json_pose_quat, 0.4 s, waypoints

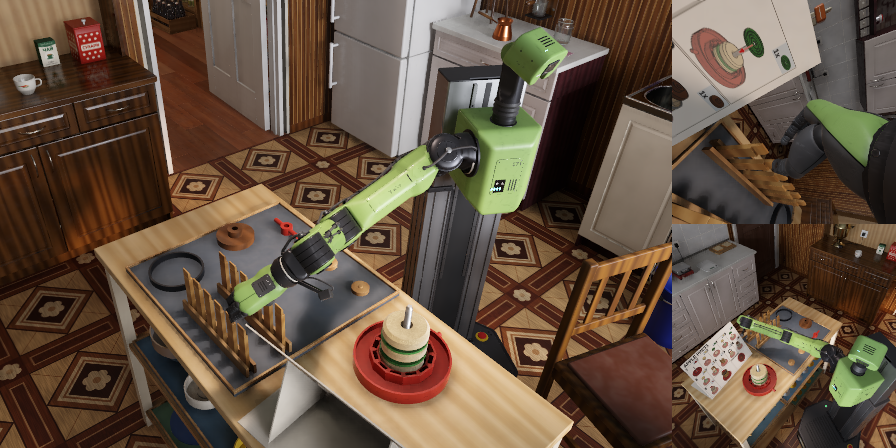R 410 -712 187, -46 -31 -83, 51 -86 4, 15, tips 15 26 124, 15 68 125, 6 44 75, -10 40 66. Base. Camera 1326 -736 1093, -78 19 -59, 21 98 3
{"arm": {"position": [0.410, -0.712, 0.187], "rotation": [0.095, 0.925, 0.246, -0.274], "gripper": 0.015, "thumb": [0.015, 0.026, 0.124], "index": [0.015, 0.068, 0.125], "middle": [0.006, 0.044, 0.075], "ring": [-0.010, 0.040, 0.066]}, "base": [0.000, 0.000, 0.000]}

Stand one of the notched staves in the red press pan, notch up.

{"arm": {"position": [0.414, -0.712, 0.129], "rotation": [0.090, 0.928, 0.235, -0.276], "index": [0.016, 0.067, 0.125]}}
